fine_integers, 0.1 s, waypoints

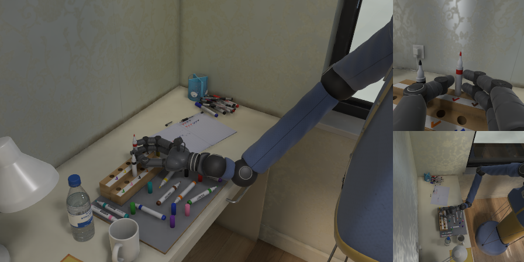R 830 -212 104, 98 19 -1, 19 -98 2, 15, tips 0 -20 177, 15 18 178, -15 18 178. Base. Camera 151 670 922, 39 -74 -56, -87 -48 3
82979,-21161,10398,-21325,-2221,-21224,1522,0,-1977,17704,1517,1781,17790,-1517,1809,17831,0,0,0

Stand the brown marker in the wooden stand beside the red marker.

80894,-21249,10480,-22333,-5720,-21320,1369,0,-1809,17705,1517,1688,17790,-1517,1725,17833,-4,3,0
